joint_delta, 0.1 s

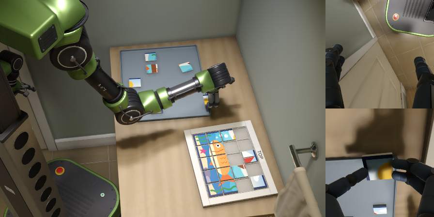R joints 41 17 86 39 -93 107, 505 -498 858, 0 0 -100, -79 -61 0, 38, tips 0 -28 129, 12 27 131, -12 27 131. L joints 4 -44 124 0 -108 -1, 157 226 763, 21 1 -98, -98 -5 -21, 126, tips 0 75 145, 12 -74 147, -12 -74 147. Torso joints 649. Base. Camera -559 -908 2253, 53 31 -79, 51 -86 0

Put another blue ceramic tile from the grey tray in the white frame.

R601577389513449387485t500505498i500496499m500496499 L500500500500500501500 B500500500
